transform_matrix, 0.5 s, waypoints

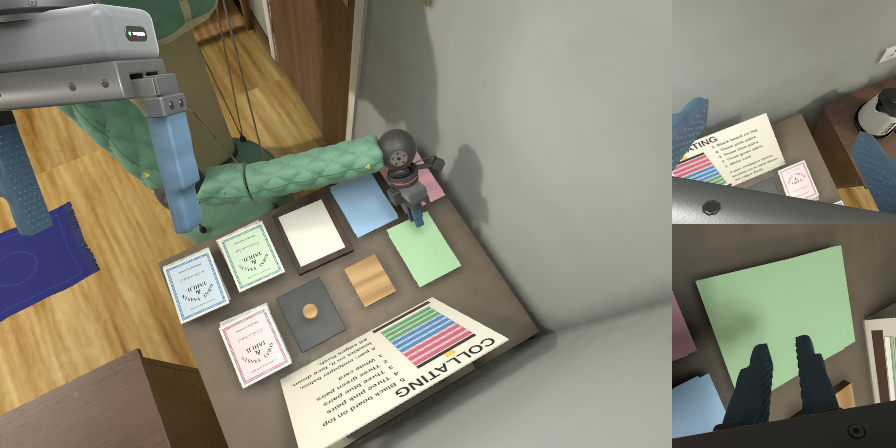R 770 234 883, 56 -3 -83, 80 -20 56, 20. L 760 -239 1591, 62 -38 -69, -67 -71 -21, 110. Base. Camera 946 -196 1859, -28 25 -93, 64 77 2
right matrix: 0.184 0.805 0.564 0.770 0.979 -0.201 -0.033 0.234 0.087 0.558 -0.825 0.883; gripper: 0.020
left matrix: 0.407 -0.670 0.621 0.760 -0.593 -0.711 -0.378 -0.239 0.695 -0.214 -0.687 1.591; gripper: 0.110
base: 0.000 0.000 0.000

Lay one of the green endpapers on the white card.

right matrix: 0.236 0.620 0.749 0.744 0.972 -0.148 -0.184 0.241 -0.003 0.771 -0.637 0.885
left matrix: 0.408 -0.670 0.620 0.760 -0.593 -0.711 -0.378 -0.239 0.694 -0.213 -0.687 1.591
